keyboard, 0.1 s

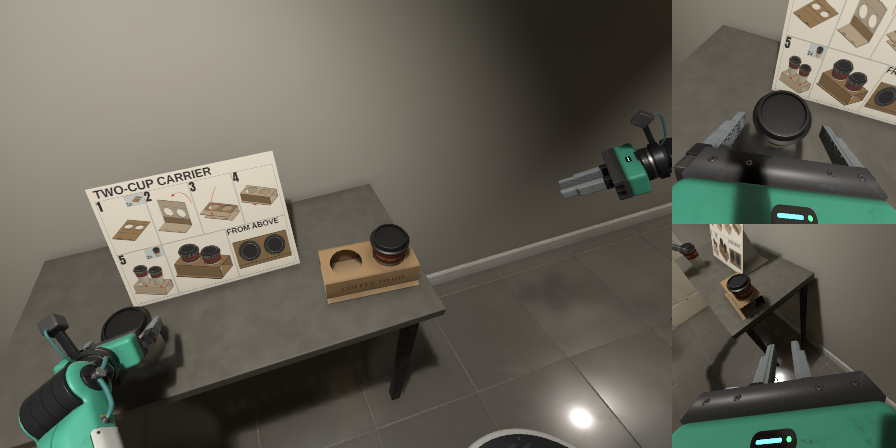R 470 468 541, -74 62 25, 33 1 95, 22. L -439 567 282, -32 62 72, 91 -1 40, 110. Base. Camera 689, -4 71 70, 100 6 0

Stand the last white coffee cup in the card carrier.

L> a4 f7 w9
